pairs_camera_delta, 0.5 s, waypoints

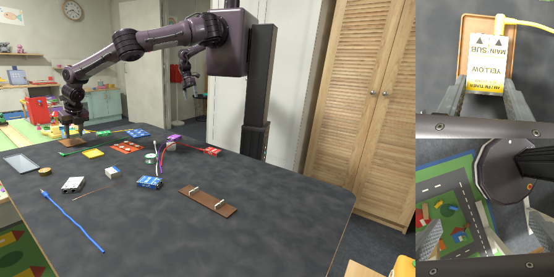R -113 -279 1542, 19 98 6, 59 -7 -80, 110. L -614 -20 1044, -28 82 50, 63 -23 74, 44. Base. Camera 402, 3 -94 -33

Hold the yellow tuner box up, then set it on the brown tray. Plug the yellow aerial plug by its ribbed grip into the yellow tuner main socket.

R: position x=+1 y=+0 z=+2 rotation rx=-0.1 ry=+0.0 rz=+0.1 | L: position x=+0 y=+1 z=+1 rotation rx=+0.1 ry=+0.0 rz=+0.0 grip=-10 | base forward=+0 left=+0 turn_left=+0.0
